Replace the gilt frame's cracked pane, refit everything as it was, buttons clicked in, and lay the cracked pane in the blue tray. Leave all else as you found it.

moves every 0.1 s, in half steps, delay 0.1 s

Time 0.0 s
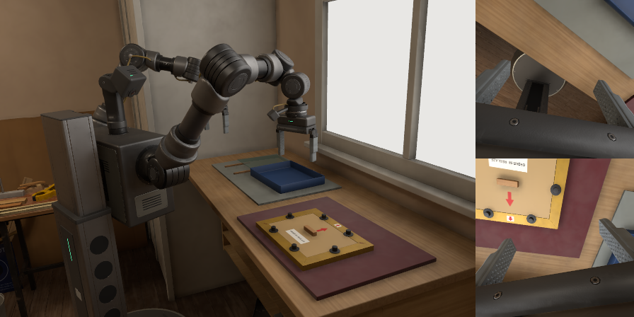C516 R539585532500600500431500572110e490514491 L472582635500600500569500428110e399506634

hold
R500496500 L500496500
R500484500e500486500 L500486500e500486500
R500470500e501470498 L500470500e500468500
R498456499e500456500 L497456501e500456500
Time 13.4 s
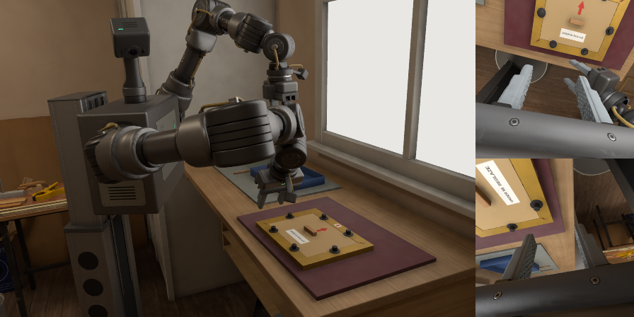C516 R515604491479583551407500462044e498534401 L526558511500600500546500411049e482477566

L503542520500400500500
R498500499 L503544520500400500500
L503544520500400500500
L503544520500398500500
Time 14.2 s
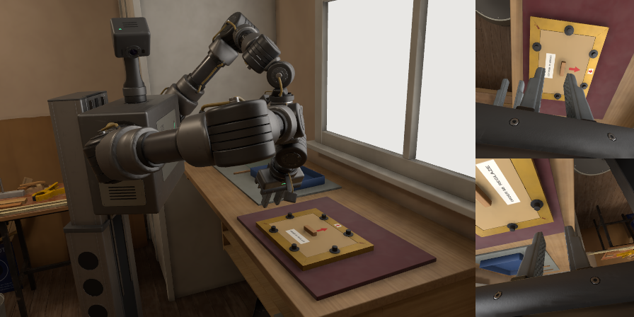C516 R515604491479583551407500462027e498534401 L527577520500600500593500537026e502491578

L503542520500400500500
L503542520500400500500
R500500500 L504542518500400500500e528532517
R503502503 L504544518502398501500e523530513
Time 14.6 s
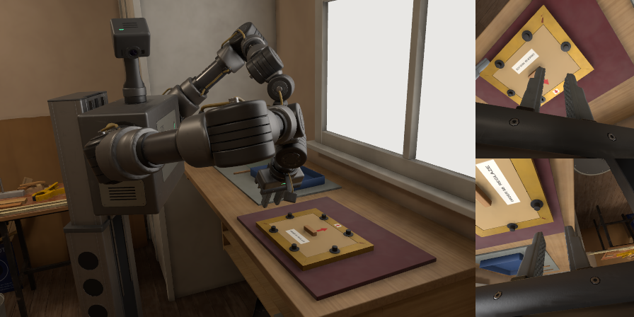C516 R515604491480583551407500462027e498534401 L528586524500600499546500589026e509498582

R507504509 L503544520500398500500e524534515
R518512521 L503544520500398500500
R530518534 L503544520500398500500
R539524544 L503544520500400500500
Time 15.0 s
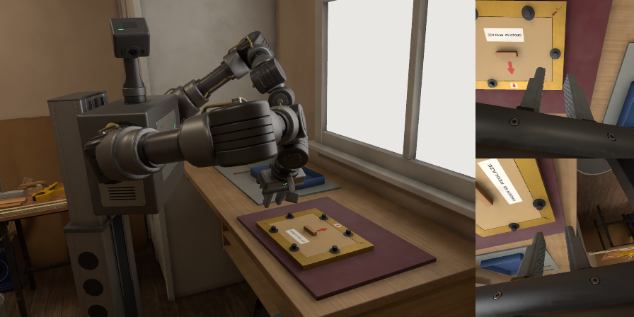C516 R517605493479583551407500462027e500534403 L529595528500600500474500597026e514506586

R543524546 L503544520500400500500
R543524546 L503544520500398500500e520538516
R543524546 L504544518500398500500e518538515
R542524547 L506548513500400500500e518542509
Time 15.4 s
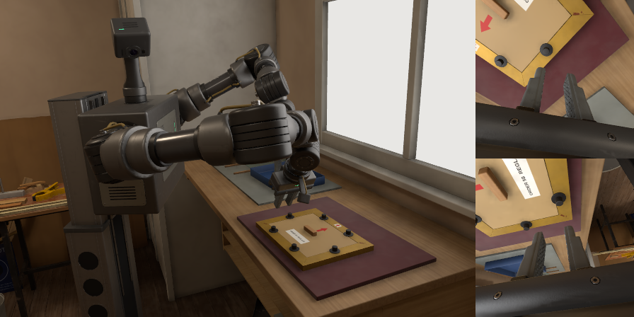C516 R525610502479583551407500462027e507537414 L530604532500600500416500555026e519515590

R542526547 L508554507500400500500
R541526545 L509550499500408500500e515542493
R538526542499500497500 L508542490500418500500e512532485
R527526531 L508532484500446500500e508524477
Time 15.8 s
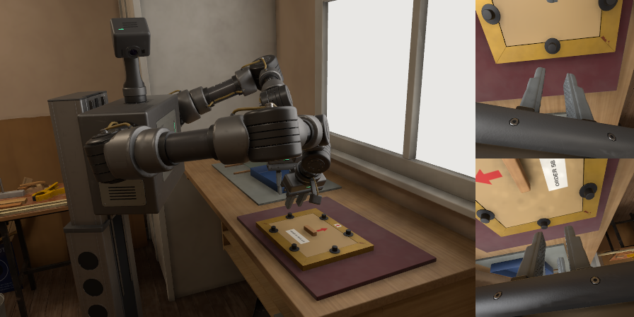C516 R534615512479583551407500462027e513541426 L531615534500600500401500487026e523524591

R517524519 L507524481500474500500
R506520507 L506518483500492500500
R502514501 L505512487
L501508492
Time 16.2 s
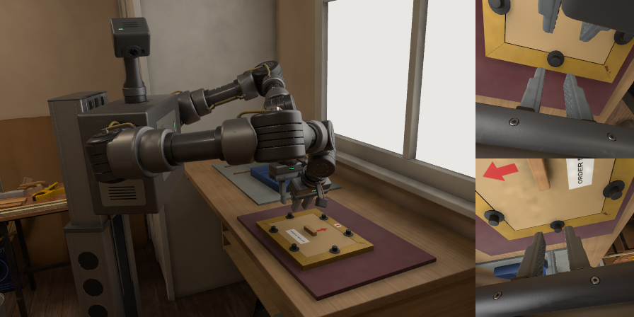C516 R538620517480584550408501462027e516544432 L533620531500600500407500462026e524529587

L501502498
hold
hold
hold
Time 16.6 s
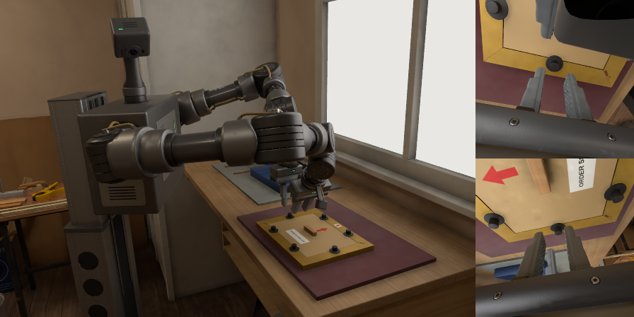C516 R538621517480584551407501462027e516544432 L533622529500600500407500462026e525529585

R500510500 L500508500
R498520499 L499516502
R497530501 L501526503
R499536502 L501532503
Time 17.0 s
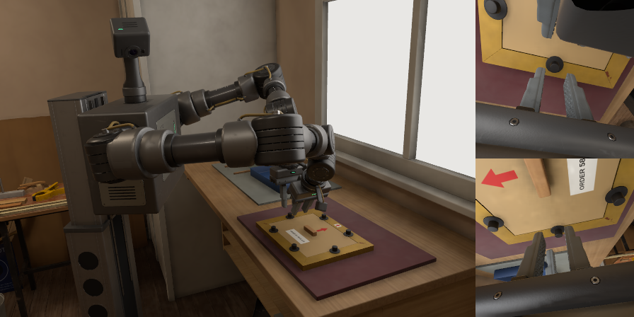C516 R538622517480584551407501462027e516546432 L533623529500600500407500462026e525531585

R499538504e504520506 L500534500
R499534502e502516505 L500532500
R499530502e502518505 L498522499
R499524504e502516507 L498512499
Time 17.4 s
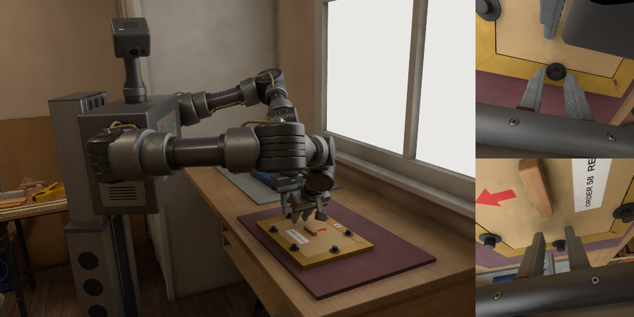C516 R538631517480584550407501462027e517550433 L533630530500600500407500462026e526536585

R499524504
R499528504499500502500
R499530504
hold
